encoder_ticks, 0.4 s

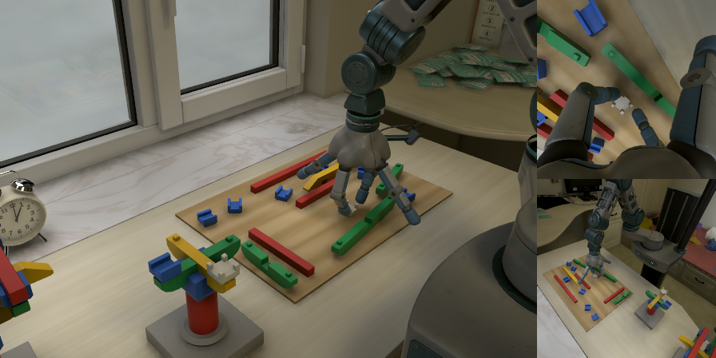R joints 64 -70 30 124 -1 26 -91, 452 -115 39, 0 1 -100, -12 99 1, 35, tips 0 -27 158, 124 0 138, 0 27 157, -124 0 139. Torso joints 589. Base. Camera -33 565 568, 63 -59 -51, -68 -73 1
2778,1254,2389,3454,2042,2349,1010,35,0,-27,158,124,0,138,0,27,157,-124,0,139,589,0,0,2048

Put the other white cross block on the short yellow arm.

2775,1257,2418,3452,2042,2323,1010,23,0,-20,157,124,0,138,0,21,157,-123,0,138,589,0,0,2048
